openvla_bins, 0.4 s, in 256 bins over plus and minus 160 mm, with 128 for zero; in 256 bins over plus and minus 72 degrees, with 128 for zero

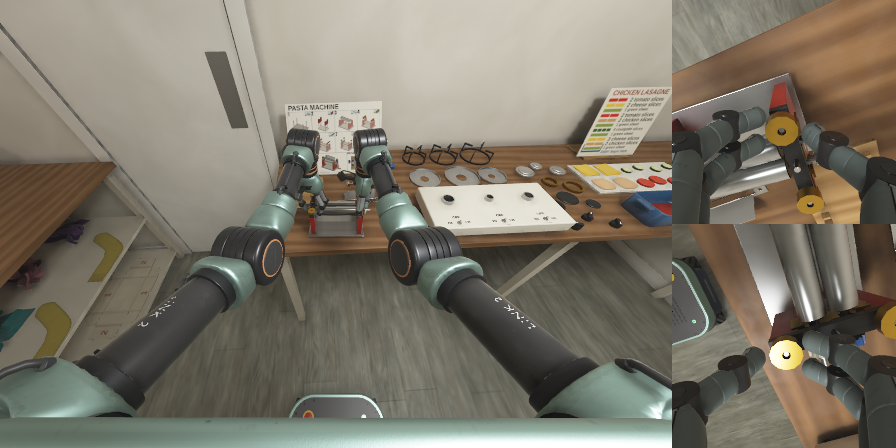R 83 -49 754, 0 65 76, 26 -73 63, 27, tips 0 -23 145, 12 22 147, -12 21 146. L -82 -50 755, -1 65 76, -93 -28 23, 27, tips 0 22 146, 12 -21 146, -12 -21 147. Base. Head 0 49. Camera 671, 0 -65 -76

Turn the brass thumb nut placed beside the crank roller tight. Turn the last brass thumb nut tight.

129 128 129 128 73 64 56 128 128 128 128 128 128 128 128 128 128 129 127 128 73 63 56 128 128 128 128 128 128 128 128 128 128 128 128 128 128
